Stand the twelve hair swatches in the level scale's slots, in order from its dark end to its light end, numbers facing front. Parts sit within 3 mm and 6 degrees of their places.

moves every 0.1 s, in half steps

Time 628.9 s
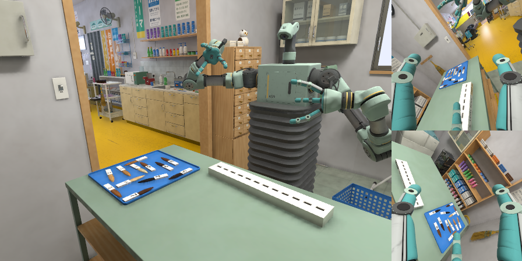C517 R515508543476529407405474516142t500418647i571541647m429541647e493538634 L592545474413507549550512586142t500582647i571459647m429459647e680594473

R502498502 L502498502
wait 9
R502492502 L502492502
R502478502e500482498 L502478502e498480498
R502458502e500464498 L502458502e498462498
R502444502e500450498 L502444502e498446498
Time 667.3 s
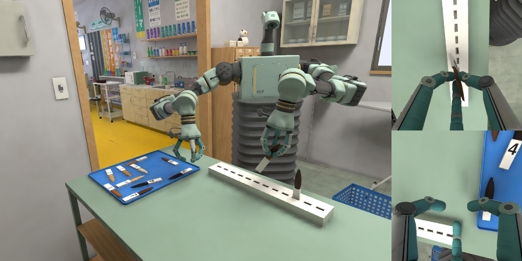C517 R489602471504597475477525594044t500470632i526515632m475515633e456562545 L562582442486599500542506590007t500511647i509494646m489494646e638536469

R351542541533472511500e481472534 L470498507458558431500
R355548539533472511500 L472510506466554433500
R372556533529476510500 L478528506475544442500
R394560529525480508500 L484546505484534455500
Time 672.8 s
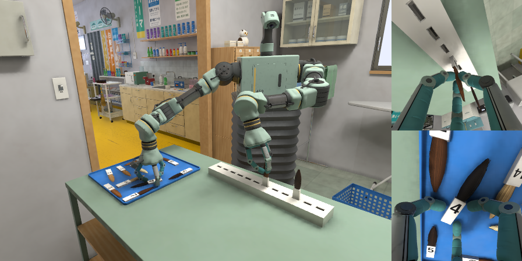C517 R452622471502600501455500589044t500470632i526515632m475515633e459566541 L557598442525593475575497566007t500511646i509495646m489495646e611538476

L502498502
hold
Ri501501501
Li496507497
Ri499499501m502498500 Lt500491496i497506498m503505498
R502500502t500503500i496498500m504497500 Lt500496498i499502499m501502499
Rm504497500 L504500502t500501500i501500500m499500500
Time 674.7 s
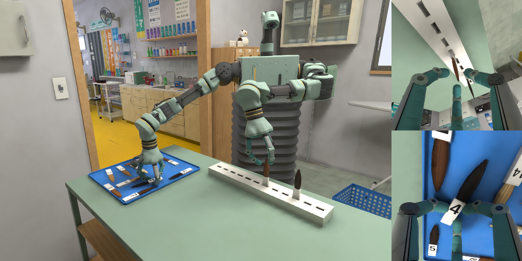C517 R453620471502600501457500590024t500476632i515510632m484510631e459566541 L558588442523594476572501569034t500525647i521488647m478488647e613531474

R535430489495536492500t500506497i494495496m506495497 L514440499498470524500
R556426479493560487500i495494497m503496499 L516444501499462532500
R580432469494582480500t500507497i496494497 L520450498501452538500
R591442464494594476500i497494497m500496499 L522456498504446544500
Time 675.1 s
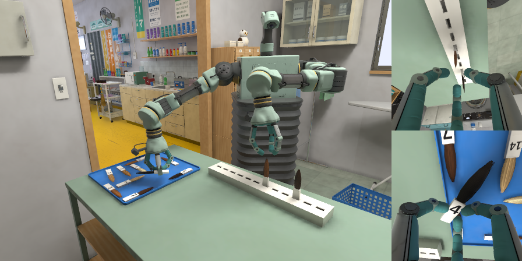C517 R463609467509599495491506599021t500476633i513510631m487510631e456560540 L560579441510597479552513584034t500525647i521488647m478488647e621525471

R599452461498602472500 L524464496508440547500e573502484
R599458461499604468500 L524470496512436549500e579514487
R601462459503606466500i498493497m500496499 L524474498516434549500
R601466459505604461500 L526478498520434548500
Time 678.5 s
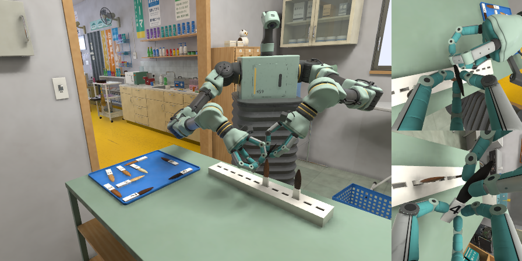C517 R548588429562561452490445417021t500476633i512510631m488510631e480576516 L559579435441581505428444541013t500515647i512493647m488493647e653541470

Lt500494500i495503500m505503500
Lt500500499m501501499
Lt500496497i496503497m505504496
Lt500493496i492505494m509506494
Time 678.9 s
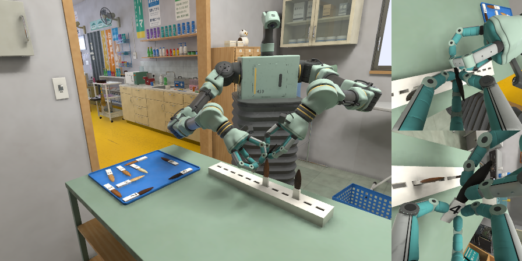C517 R549588429562561452490445417021t500476633i512510631m488510631e480576516 L559580434441580505428444541007t500513647i509494647m491494646e652541470

Lt500491496i492506494m510506494
R502496502500502500500t500505498i498496498m500497499
Rt500502499i499498499m500499499 Lm507506496
Rt500499500i501500500m499500500 Lm506507496
R502496502500500500500t500498500i502501500m498501500
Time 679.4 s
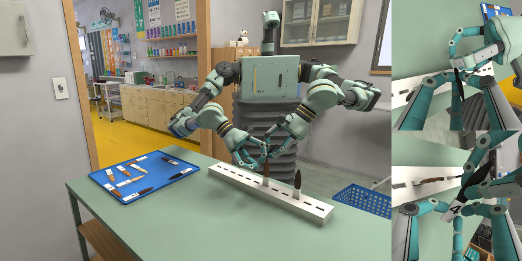C517 R549588429562561451489445417022t500475633i512510631m488510631e480576516 L559580434441580505428444541005t500512646i508494646m492494646e652541470

Rt500497500i503502500m497502500
R497492506t500496500i504502500m496503500 L504496504
R491488513t500493500i511505501m489505501 L506492503i494507496
R476484524501498506500t500496500i510504501 L516486501492508495500
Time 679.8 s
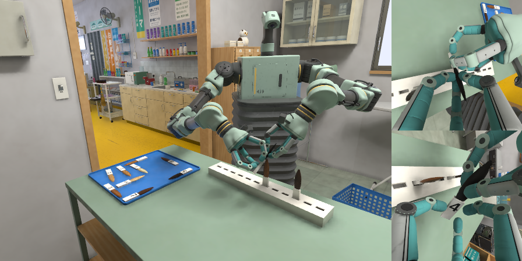C517 R548587430562561451489445417032t500470633i517513632m483513631e479575516 L559579434441580505428444541005t500512647i507495646m492495646e652541470

R463484537501494510500t500499500i508502501m492503502 L526478498483518489500
R442488553502490520500m496501501 L537476487468536481500
R430498568502486528500i502500500 L542478474457552472500
R415510582503482538500t500501500 L543482462449570462500
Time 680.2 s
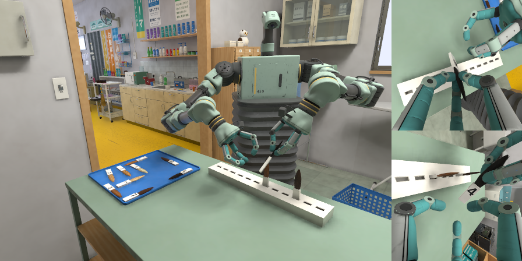C517 R539586438558567455498445416043t500469633i525515633m475515633e470570521 L564576432449586501432459561005t500512647i508495646m492495646e652536469

R406520592506478544500e436446554 L544488456446582456500i495507496m505507496
R398528599508474547500e439444557 L544492450448590452500
R396534601512470549500e445444557 L546496448453594448500
R398540601514468549500e451444556 L546500448459598443500
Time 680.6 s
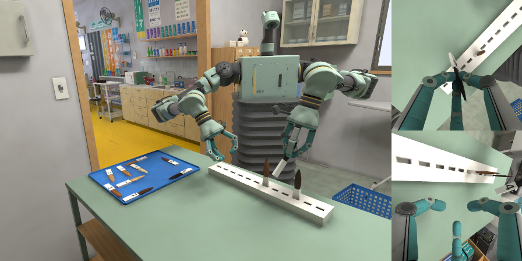C517 R521591454544583465524451416044t500470633i526515632m475515633e459560532 L572576423474596493467498594005t500513647i508495646m492495646e644529468

R398544601516466549500e459448556 L546504448467598441500
R402548599516466547500e466456553 L544508448475600440500
R406552594516466545500 L542514450483598437500
R417556585517468539500 L542524452491594437500
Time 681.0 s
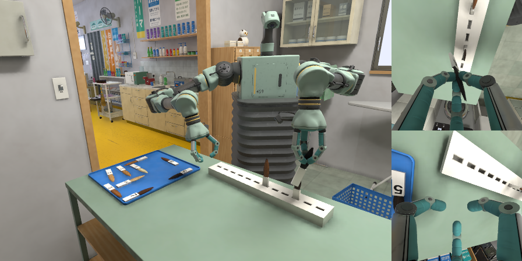C517 R503600471524595480552470420044t500470633i526515632m475515633e452551543 L580577413502599484528515595005t500513647i508495646m492495646e632527469

R428558572517472533500 L541534458497588440500t500491495i496507496m504507496
R446560555514480525500 L535550467502572450500
R463560539510486517500 L530562479503554462500
R482550524505492510500 L521558492502530476500
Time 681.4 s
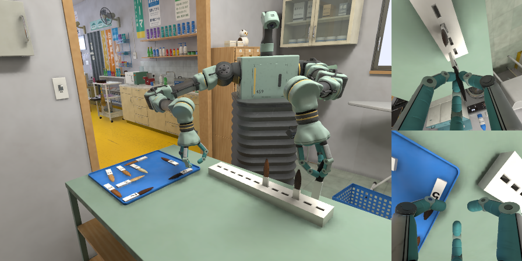C517 R492611482510599490567486427044t500470633i526515632m475515633e450549548 L587585406524594478569499572005t500513646i508495646m492495646e621530471

R493534513 L514544501501514488500
R500518504 L508522505m503507498
hold
L503500506
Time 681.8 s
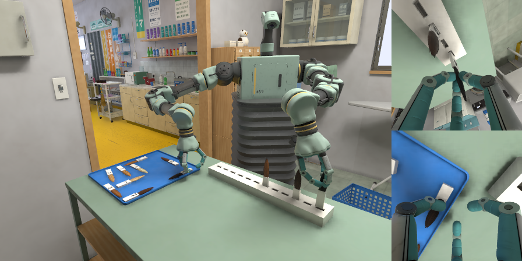C517 R491616483509599491568488428044t500470633i526515632m475515633e450550549 L588591406528593477574495568005t500513646i508495646m492495646e619534472

hold
R502496502
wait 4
Li497507497m504507496
L504496506500502500500
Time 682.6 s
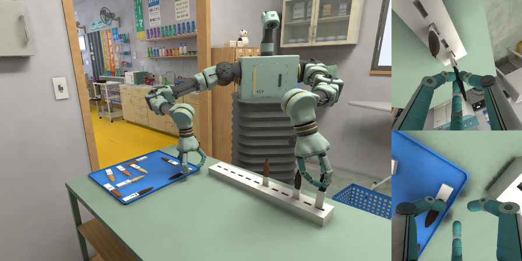C517 R491616483509599491568488428044t500470633i526515632m475515633e450550549 L588592406528593477573495568005t500513646i508495646m492496646e619534472

R502498502 L505496508500508500500
R500500504 L507498507500514500500
R500502504500500502500 L507504507500514500500
R500504504 L506508505
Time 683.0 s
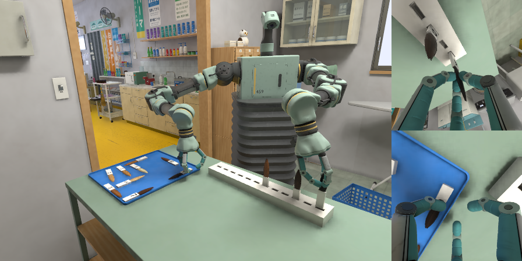C517 R491616483509599491568488428044t500470633i526515632m475515633e450550549 L588592406527593475577495563005t500513646i508496646m492496646e623535471

R500504502 L503510506
R500504502 L503512506
R500504502 L503512506
R502504502 L503512506
